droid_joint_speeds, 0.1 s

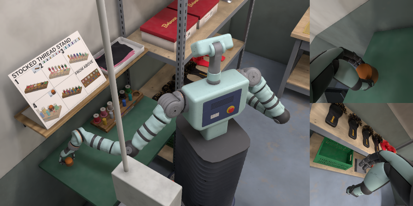R joints -38 30 -5 136 28 -62 34, 222 -299 10, 0 0 -100, 100 1 0, 55, tips 13 5 105, 18 73 105, 3 73 106. L joints -6 48 41 71 40 -85 75, 218 785 67, 0 0 -100, 1 -100 0, 39, tips 13 -14 104, 18 -65 105, 3 -66 106. Torso joints 284. Base. Camera -938 770 1544, 64 -30 -71, -44 -90 -2

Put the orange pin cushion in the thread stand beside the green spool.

[0.00, 0.00, 0.00, 0.00, 0.00, 0.00, 0.00, 0.31, 0.000, 0.000, 0.000, 0.000, 0.000, 0.000, 0.000, 0.000, 0.000, -0.06, -0.27, 0.00, 0.80, 0.18, -0.52, 0.17, 0.69, 0.000, 0.000, 0.000, 0.000, 0.000, 0.000, 0.000, 0.000, 0.000, 0.000, 0.000, 0.000, 0.00]
